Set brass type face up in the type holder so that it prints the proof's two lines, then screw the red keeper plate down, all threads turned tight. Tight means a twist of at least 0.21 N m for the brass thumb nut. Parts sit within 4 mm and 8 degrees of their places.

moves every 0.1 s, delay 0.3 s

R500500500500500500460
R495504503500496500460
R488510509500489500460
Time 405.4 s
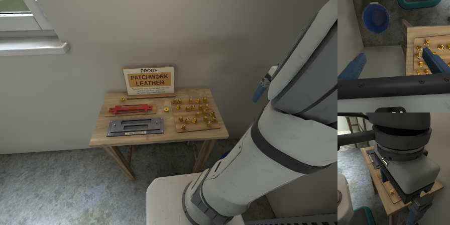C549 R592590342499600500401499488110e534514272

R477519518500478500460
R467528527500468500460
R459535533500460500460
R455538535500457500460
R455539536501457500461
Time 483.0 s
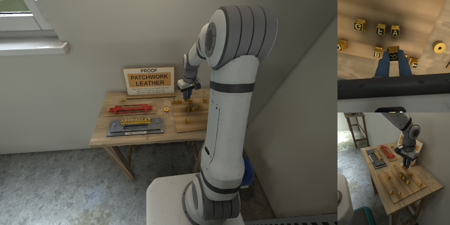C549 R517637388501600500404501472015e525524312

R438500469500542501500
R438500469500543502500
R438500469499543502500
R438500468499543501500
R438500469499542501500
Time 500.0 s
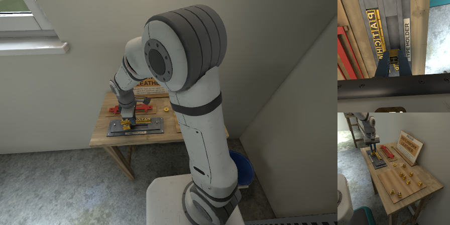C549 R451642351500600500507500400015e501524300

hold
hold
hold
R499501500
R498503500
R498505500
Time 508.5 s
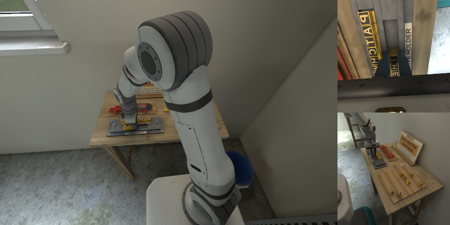C549 R454649351500600500508500400015e499525303

R499500500500500500510
R499500500500500500509
hold
hold
R501494500
R500483500
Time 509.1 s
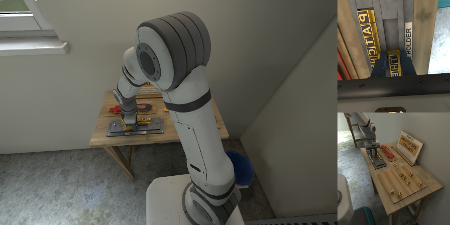C549 R454650351500600500508500400025e499526303

R507476503
R520475509500498500500
R537483517500497500500
R551492523500496500500
R559499526500495500500
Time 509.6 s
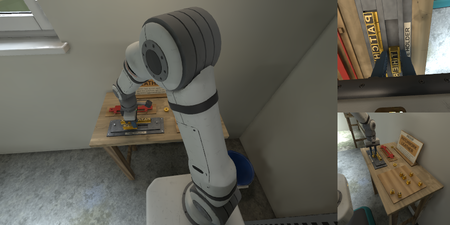C549 R457642353500600500509500400024e504523300

R562501527500495500500
R562502527500495499500
R562502528501495499500
R563502528501495499500
R563502528500495499500
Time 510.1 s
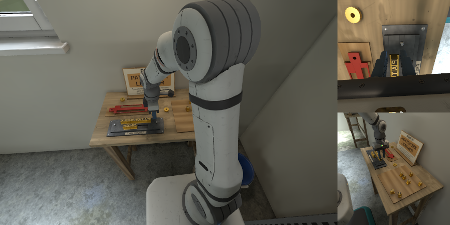C549 R485640365499600499516500401024e515521302

R562502528500495499500
R559502527500495499500
R551503523501496499500
R537506516501497499500
R521508510
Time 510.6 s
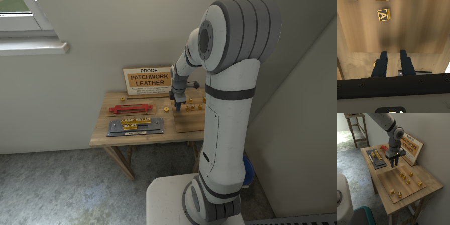C549 R515641379499600499525500403024e525522309

R508505504500499499500
hold
hold
hold
R498504499
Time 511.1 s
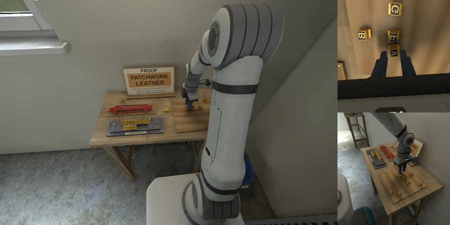C549 R525644383500600500528500404024e529524313

R497509498
R497514499
R499515500
R500510500
hold
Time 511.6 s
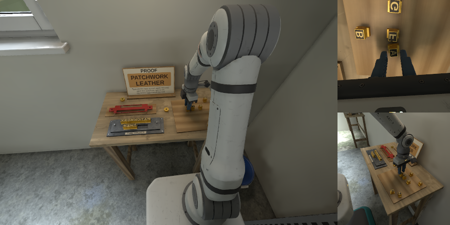C549 R524647383500600500528500404024e528525315

hold
hold
hold
R500500500500500500476
hold
hold
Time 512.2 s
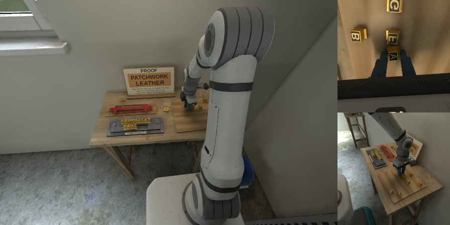C549 R524649383500600500528500404024e528526316

hold
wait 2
R500496500
R500488500
R500480500
R500476500
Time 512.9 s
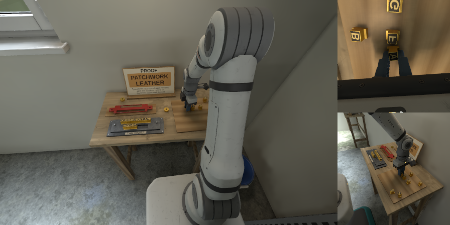C549 R524649383500600500528500404015e528526316

R496476498500506500500
R489478494500516500500
R482483491500526500500
R478491489500534501500
R475498488500539501500
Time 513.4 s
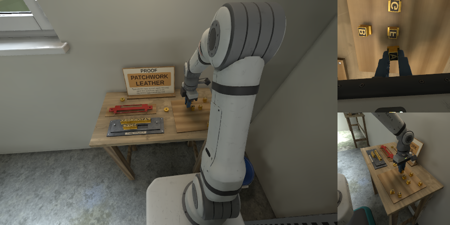C549 R523640382500600500523500403015e528522309

R472500486500542501500
R471500486500543500500
R471500486500544501500
R472500486500545501500
R471500486500545501500
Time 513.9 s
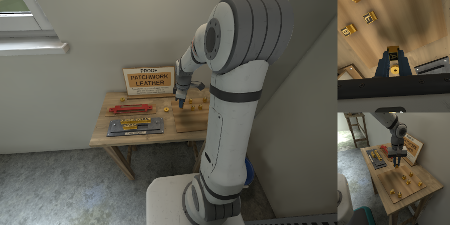C549 R510636376500600500455500411015e524520304

R471500485500544501500
R471500486500544501500
R472500486499545501500
R471500486499545501500
R471500486500544501500
